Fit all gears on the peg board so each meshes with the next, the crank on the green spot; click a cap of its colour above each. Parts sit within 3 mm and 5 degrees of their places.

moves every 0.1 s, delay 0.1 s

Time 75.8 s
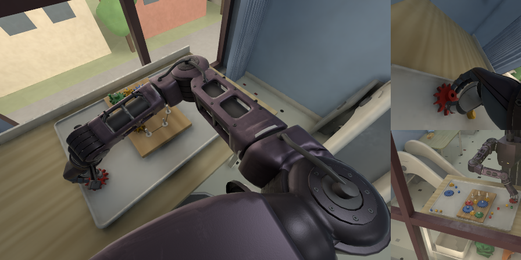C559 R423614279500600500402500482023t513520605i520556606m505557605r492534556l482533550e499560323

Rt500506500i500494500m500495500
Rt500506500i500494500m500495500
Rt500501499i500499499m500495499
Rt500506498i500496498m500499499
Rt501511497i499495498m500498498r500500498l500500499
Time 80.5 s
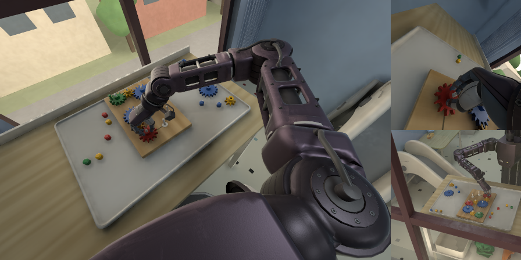C559 R458609317501600500405500469016t513523605i520552606m505552605r491536547l482535542e544555332

R500489500t500491499i500512499m500511500r500500501l500500501
R502480502t500488499i500515499m500514500r500498505l501497503
R511479511500506500500t500492499i500511499m500510500r500499504l500499504
R521484522501513500500i500504500r500498504l500499505
R530491531500518500500r500500504l500500504e536491493
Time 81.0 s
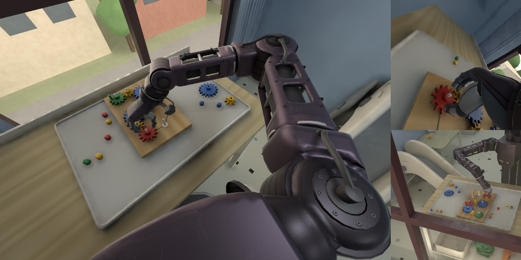C559 R461602320500600500404500474042t513512604i520567605m505566605r491534551l482534546e550551332

R534495535500519500500r500500504l501499503e538492491
R535498536500520500500
R535499537501520500500
R535500537500520500500r500500501l500500501
R534499537500520500500
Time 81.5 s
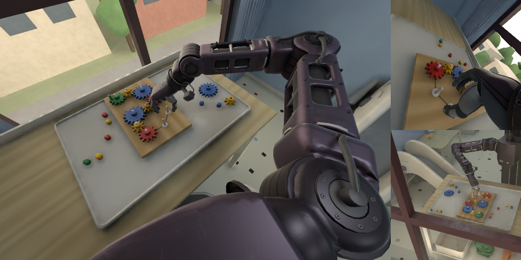C559 R476601336500600500400500503043t513511604i520567606m505567605r492534555l482533549e564550327

R534500536500520499500
R534500536501520499500
R535501536501520499500
R535501537500521500500
R535503536500520500500e514498492
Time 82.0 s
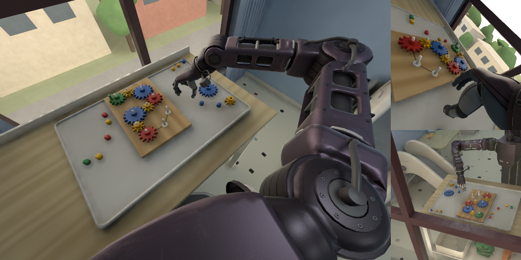C559 R495601356500600500409500541043t513511604i520567606m505567605r492534555l482533550e577550320

R534504536500520500500
R534506536501520499500
R532510535501520499500
R527515528501518499500
R518518519500514500500
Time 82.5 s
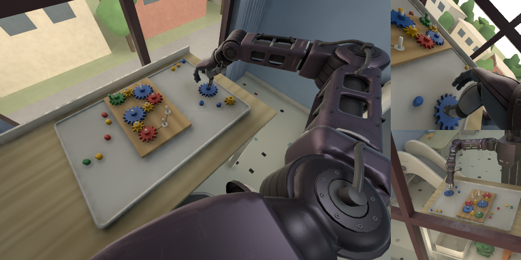C559 R512604374500600500428501569043t513511604i520567606m505567605r492534555l482533550e581551318

R509514510500508500500
R503507503
hold
R499500498
hold
